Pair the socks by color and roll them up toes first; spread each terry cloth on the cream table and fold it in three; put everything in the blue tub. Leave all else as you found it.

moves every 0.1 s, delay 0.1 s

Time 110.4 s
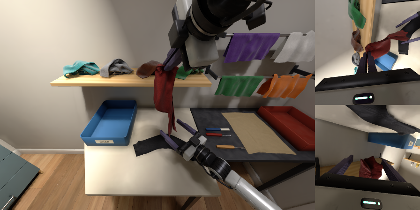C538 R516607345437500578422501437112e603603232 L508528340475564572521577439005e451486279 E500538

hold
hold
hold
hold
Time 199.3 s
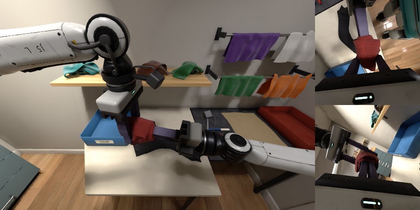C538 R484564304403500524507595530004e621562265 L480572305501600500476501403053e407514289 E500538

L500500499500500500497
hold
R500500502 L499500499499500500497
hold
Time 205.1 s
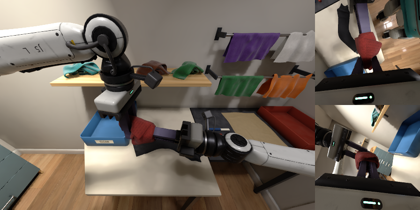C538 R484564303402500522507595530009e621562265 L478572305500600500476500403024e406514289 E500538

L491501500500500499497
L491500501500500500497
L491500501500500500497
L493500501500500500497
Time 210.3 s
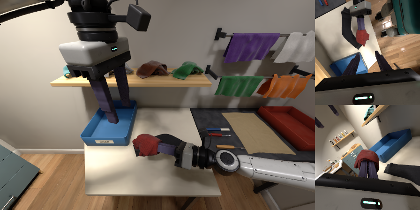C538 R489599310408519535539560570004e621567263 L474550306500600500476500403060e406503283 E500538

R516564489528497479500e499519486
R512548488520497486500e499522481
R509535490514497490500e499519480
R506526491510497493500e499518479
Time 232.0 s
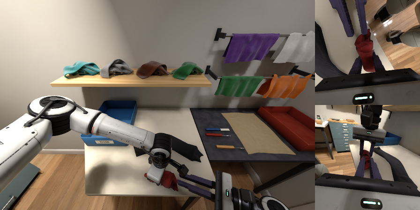C538 R521623289414531541543500590017e628574212 L503642296500600499457499410035e433547301 E500538

L497480504
L497479504
L498478504
Re500501500 L498478504e496484500
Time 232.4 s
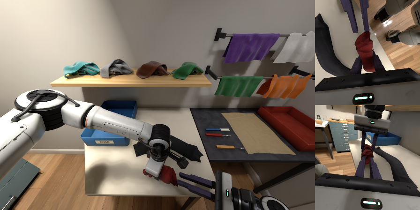C538 R521623289414531541543500590017e628574212 L502633297500600499457499410035e431542301 E500538

L498480504
L498485503
L499490502
L500496501501500500500
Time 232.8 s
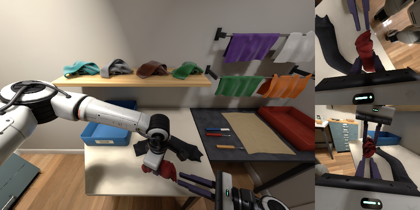C538 R521623289414531541543500590017e628574212 L501625299500600499457499410035e429536301 E500538

L500499500
hold
hold
hold
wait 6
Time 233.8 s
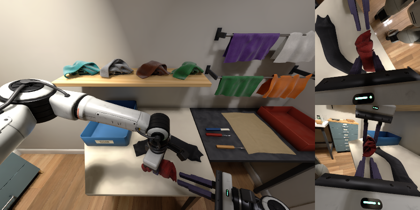C538 R521623289414531541543500590017e628574212 L501624299500600500457500410035e429535301 E500538

L492495502501498499497
L484490505502497499500
R500500500 L475484509504496498500
L468479512505496498500
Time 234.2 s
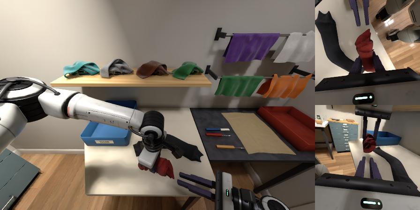C538 R521623289414531541543500590017e628574212 L496621301501600503460503409032e424534300 E500538

L465478513505495498497
L466480514506495498500
L467483516506495498497
L467486517505495499500
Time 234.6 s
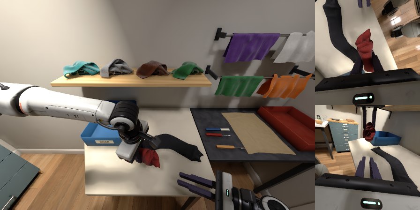C538 R521623289414531541543500590017e628574211 L481612307505599512467513407027e407528293 E500538

L467490518505495499500
L468494518506494499500e473497480
L468496519506495499500e474498479
L467497521506496499500e474503478
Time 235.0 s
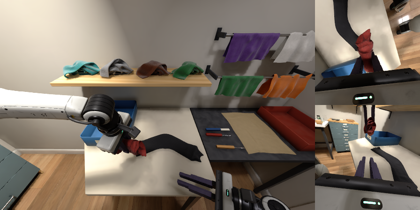C538 R521622289414531541543500590017e628574211 L466607315506598521475522406027e393526284 E500538

L466498524506496499500e476504478
L465499525505496500500e480504480
L465499526506496500500e482504480
L466499527506496499500
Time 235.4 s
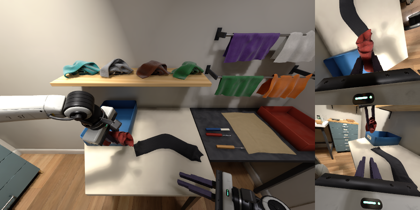C538 R521622289414531541543500590017e629574212 L451607325506595529481530407027e382528275 E500538

L466498529506496499500
L466499530506497500500
L468499531506497500500
L469498531506496499500
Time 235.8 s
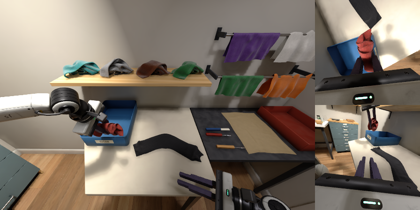C538 R521622289414531541543500590017e629573212 L436606338505592538486538409027e376530267 E500538

L470498531506496499500
L472499532506496499500
L475499532506496499500e502500503
L478499532506496500500
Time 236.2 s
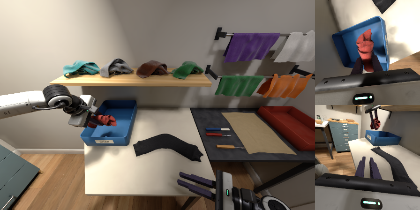C538 R521622289414531541543500590017e629573212 L423606352504589546492546412027e374532264 E500538

L481499532507496500500
L483501531507497499500
L484505532507498499500
L486511533508498500500
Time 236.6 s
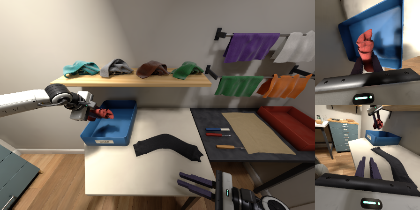C538 R521623289414531541543500590017e628574211 L415606367503584554497554416027e375534267 E500538

L488518534509498500500
L489523534509499500500
L490526534508499500500
L493528533508499500500
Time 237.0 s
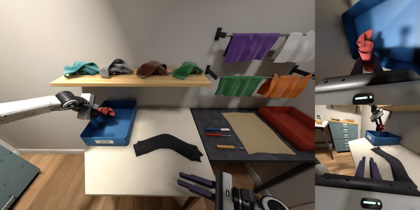C538 R521623289414531541543500590017e628574212 L409615382502577564498564423027e379539272 E500538

L495528531508499500500
L497527530507499500500e521517518
L498528529505499500500e526519521
L499528527504500500500
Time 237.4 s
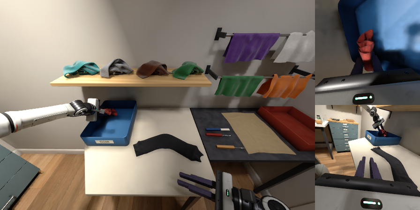C538 R521622289414531541543500590017e629574212 L407627396501570571500571430027e387547280 E500538

L500524521503500500500
L500517515
L500508508
L500502502501500500500
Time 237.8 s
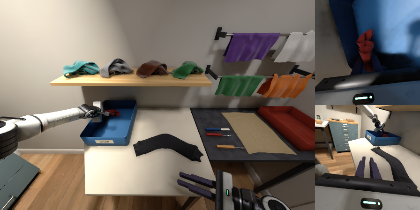C538 R521622289414531541543500590017e629573212 L407636403501568573499573432027e398555287 E500538

hold
hold
hold
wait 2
L500499502500500500523
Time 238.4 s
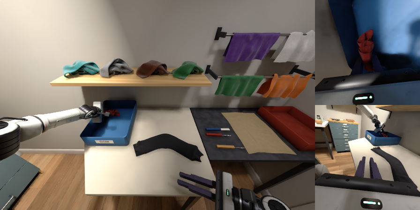C538 R521622289414531541543500590017e629573212 L407636404501567574499574433027e399556287 E500538

L500497504
L501496504
L500495504
L500496503
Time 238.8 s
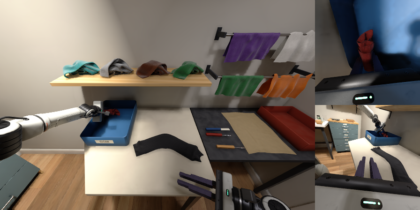C538 R521622289414531541543500590017e629573212 L407635405501567574499574433039e399556288 E500538

hold
hold
hold
hold
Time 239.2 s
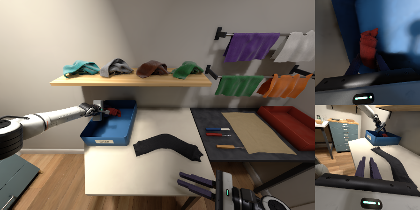C538 R521622289414531541543500590017e629573212 L407634406501567574499574433050e400556288 E500538

hold
hold
L500499498
L500497495
L500494492
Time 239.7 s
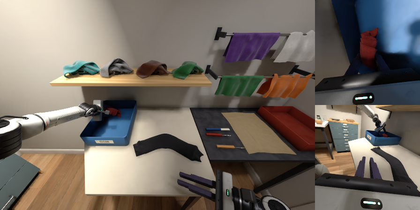C538 R521622289414531541543500590017e629573212 L407634405501567574499574433050e399555288 E500538

L500492489
L500491488
L499491489
L500491490
